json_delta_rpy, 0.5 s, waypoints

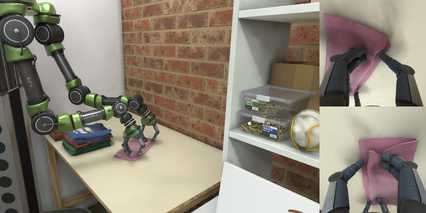R 518 -131 26, 0 -1 -100, -89 46 0, 37, tips 0 -28 145, 12 26 147, -12 26 146. L 617 31 26, 1 0 -100, 99 -15 1, 28, tips 0 24 146, 12 -23 146, -12 -21 146. Base. Camera 474 -1260 587, 15 95 -27, 99 -16 0

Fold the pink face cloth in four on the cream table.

{"right": {"position": {"x": 6.3, "y": -3.6, "z": -0.3}, "rotation": {"roll": 0.5, "pitch": 0.2, "yaw": 0.0}, "grip": 0.33, "thumb": {"thumb_x": 0.0, "thumb_y": -1.2, "thumb_z": -0.2}, "index": {"index_x": 0.0, "index_y": 4.3, "index_z": 0.0}, "middle": {"middle_x": 0.0, "middle_y": 1.9, "middle_z": 0.0}}, "left": {"position": {"x": 4.7, "y": -0.5, "z": 0.4}, "grip": 0.26, "thumb": {"thumb_x": 0.0, "thumb_y": 2.4, "thumb_z": 0.0}, "index": {"index_x": 0.0, "index_y": -2.0, "index_z": -0.1}, "middle": {"middle_x": 0.0, "middle_y": -4.3, "middle_z": 0.0}}, "base": {"forward": 0.0, "left": 0.1, "turn_left": 0.0}}
